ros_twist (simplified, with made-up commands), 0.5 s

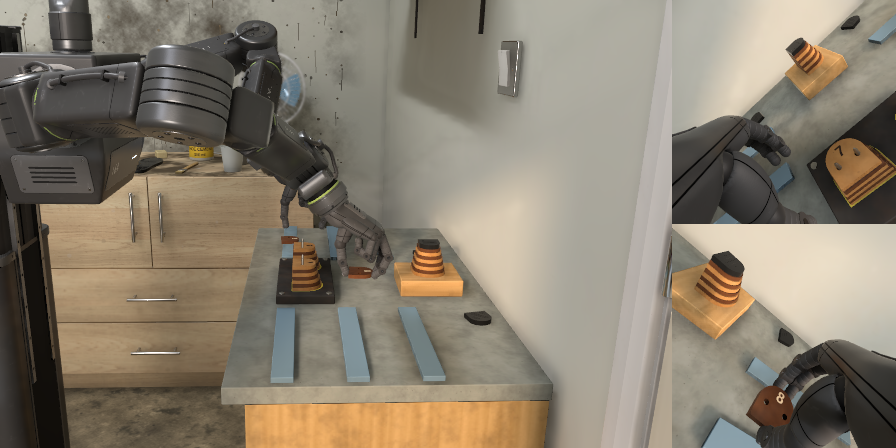R 527 -157 83, 1 0 -100, 100 -8 1, 33, tips 13 15 104, 20 61 106, 5 60 105, -8 36 47, -18 35 43. L 434 99 89, 0 -1 -100, -100 -1 0, 57, tips 12 -4 105, 20 -74 105, 5 -74 105, -8 -34 52, -18 -33 47. Base. Camera 439 -1103 423, 5 96 -27, 100 -4 2

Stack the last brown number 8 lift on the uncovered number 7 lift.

right_twist: {linear: {x: -0.129, y: 0.150, z: 0.025}, angular: {x: 0.01, y: 0.00, z: 0.12}}
right_gripper: {position: 0.017}
right_thumb: {thumb_x: 0.000, thumb_y: 0.000, thumb_z: 0.000}
right_index: {index_x: 0.000, index_y: 0.000, index_z: 0.000}
right_middle: {middle_x: 0.000, middle_y: 0.000, middle_z: 0.000}
right_ring: {ring_x: 0.000, ring_y: 0.000, ring_z: 0.000}
right_little: {little_x: 0.000, little_y: 0.000, little_z: 0.000}
left_twist: {linear: {x: -0.037, y: 0.162, z: -0.040}, angular: {x: 0.01, y: 0.00, z: 0.05}}
left_gripper: {position: 0.057}
left_thumb: {thumb_x: 0.000, thumb_y: 0.000, thumb_z: 0.000}
left_index: {index_x: 0.000, index_y: 0.000, index_z: 0.000}
left_middle: {middle_x: 0.000, middle_y: 0.000, middle_z: 0.000}
left_ring: {ring_x: 0.000, ring_y: 0.001, ring_z: 0.002}
left_little: {little_x: 0.000, little_y: 0.002, little_z: 0.003}
cmd_vel: {linear: {x: 0.000, y: 0.000}, angular: {z: 0.000}}
